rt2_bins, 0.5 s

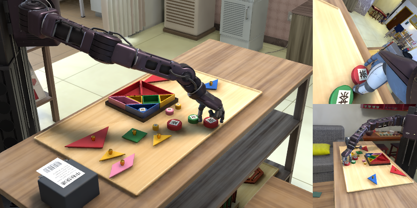R 667 -337 27, 0 0 -100, 99 -11 0, 40, tips 13 3 105, 13 75 105, 6 36 62, -8 34 56, -18 33 50. Base. Camera 459 -1608 838, 1 86 -51, 100 -2 -1

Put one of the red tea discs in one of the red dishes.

0 128 128 128 128 128 128 151 128 131 128 128 125 128 128 128 128 128 128 128 128 128 128 128 128 128
